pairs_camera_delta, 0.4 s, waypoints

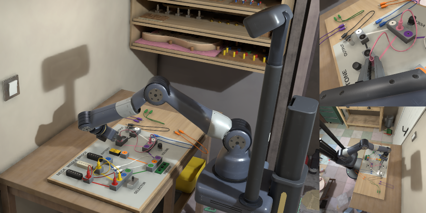R -189 141 1961, 52 36 78, 71 33 -62, 11. Base. Camera 1035, 5 -90 -43

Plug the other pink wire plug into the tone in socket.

position x=+0 y=+1 z=+1 rotation rx=-0.8 ry=-0.3 rz=+0.4 grip=+15 | base forward=+0 left=+0 turn_left=+0.0
